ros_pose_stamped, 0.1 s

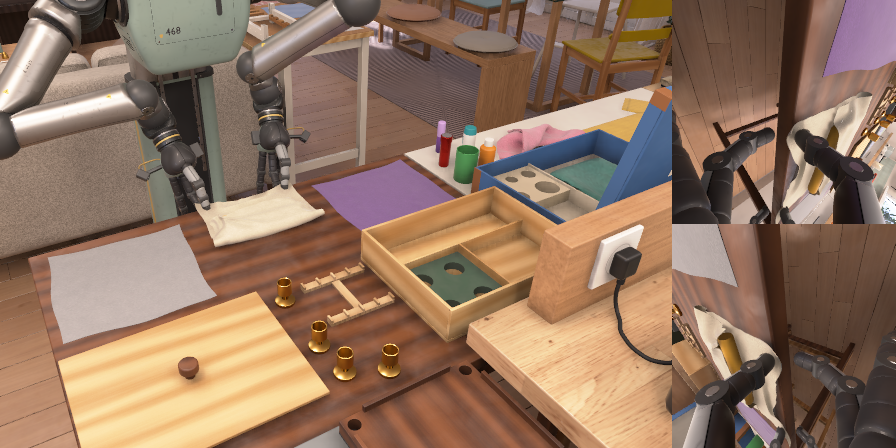R 388 -130 802, 64 15 -75, -76 5 -64, 19, tips 0 -19 145, 23 99 132, 0 18 146, -23 103 129. L 401 61 801, 63 -21 -75, 76 -4 65, 20, tips 0 20 145, 23 -102 129, 0 -17 147, -23 -101 130. Base. Camera 1503 -515 1505, -70 46 -55, 55 83 0
right_pose: {position: {x: 0.3876, y: -0.1305, z: 0.8021}, orientation: {x: -0.665, y: 0.659, z: -0.188, w: 0.299}}
right_gripper: {position: 0.0191}
right_thumb: {thumb_x: 0.0000, thumb_y: -0.0187, thumb_z: 0.1446}
right_index: {index_x: 0.0230, index_y: 0.0991, index_z: 0.1323}
right_middle: {middle_x: 0.0000, middle_y: 0.0181, middle_z: 0.1465}
right_ring: {ring_x: -0.0230, ring_y: 0.1028, ring_z: 0.1291}
left_pose: {position: {x: 0.4007, y: 0.0614, z: 0.8014}, orientation: {x: 0.698, y: 0.623, z: 0.175, w: 0.306}}
left_gripper: {position: 0.0200}
left_thumb: {thumb_x: 0.0000, thumb_y: 0.0204, thumb_z: 0.1452}
left_index: {index_x: 0.0230, index_y: -0.1024, index_z: 0.1293}
left_middle: {middle_x: 0.0000, middle_y: -0.0173, middle_z: 0.1467}
left_ring: {ring_x: -0.0230, ring_y: -0.1013, ring_z: 0.1304}
base: {forward: 0.0000, left: 0.0000, turn_left: 0.000}

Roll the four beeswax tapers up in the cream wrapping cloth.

right_pose: {position: {x: 0.3894, y: -0.1296, z: 0.8034}, orientation: {x: -0.665, y: 0.659, z: -0.186, w: 0.298}}
right_gripper: {position: 0.0155}
right_thumb: {thumb_x: 0.0000, thumb_y: -0.0197, thumb_z: 0.1445}
right_index: {index_x: 0.0230, index_y: 0.1032, index_z: 0.1285}
right_middle: {middle_x: 0.0000, middle_y: 0.0134, middle_z: 0.1465}
right_ring: {ring_x: -0.0230, ring_y: 0.1025, ring_z: 0.1295}
left_pose: {position: {x: 0.4017, y: 0.0613, z: 0.8020}, orientation: {x: 0.699, y: 0.624, z: 0.173, w: 0.304}}
left_gripper: {position: 0.0139}
left_thumb: {thumb_x: 0.0000, thumb_y: 0.0189, thumb_z: 0.1447}
left_index: {index_x: 0.0230, index_y: -0.1024, index_z: 0.1285}
left_middle: {middle_x: 0.0000, middle_y: -0.0130, middle_z: 0.1466}
left_ring: {ring_x: -0.0230, ring_y: -0.1025, ring_z: 0.1296}
base: {forward: 0.0000, left: -0.0001, turn_left: 0.000}
